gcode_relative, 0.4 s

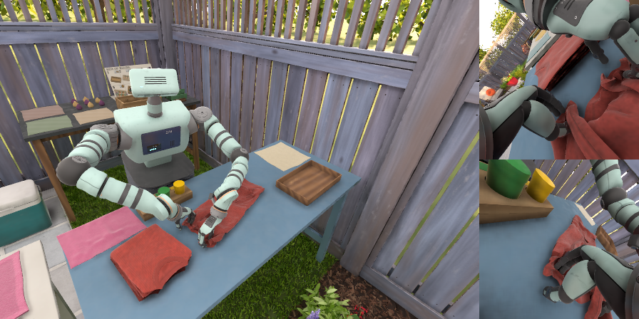R 495 -60 16, 0 0 -100, -29 96 0, 36, tips 13 15 104, 17 64 105, 3 63 105. L 615 -22 16, 0 0 -100, -30 95 0, 19, tips 14 -25 103, 18 -54 104, 3 -59 104. Base. Camera 1167 -302 775, -68 51 -53, 58 81 4

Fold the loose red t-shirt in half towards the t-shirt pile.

T1 G91 G1 X-0.6 Y0.7 Z9.4 A0.0 B0.1 C-0.5 S35.3
T1 M100 (index) 0.8 -1.5 0.5
T2 G91 G1 X0.0 Y-0.7 Z8.8 A-0.3 B-0.3 C0.5 S20.9
T2 M100 (thumb) -1.1 4.7 1.3
T2 M100 (index) 0.0 -1.4 1.2
T2 M100 (middle) 0.0 1.1 0.3
